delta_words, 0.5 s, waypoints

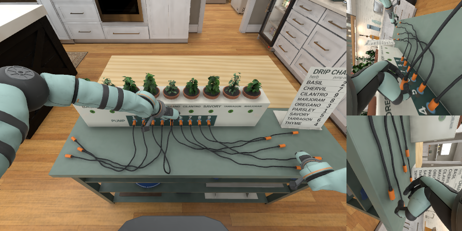R 535 598 247, 64 77 -2, 3 0 100, 8, tips 15 25 91, 15 54 92, 5 37 62. L -8 521 427, -2 89 46, -100 -1 -2, 2, tips 15 -29 90, 15 -49 92, 6 -38 52. Base. Head 0 45. Camera 1411, 0 76 65, 100 0 0

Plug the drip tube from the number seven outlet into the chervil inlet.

R left 1 up 1 open 1t500501499m500500500 L right 1 away 8 cw 1 close 2t502493497i502508496m500500500 B500500500
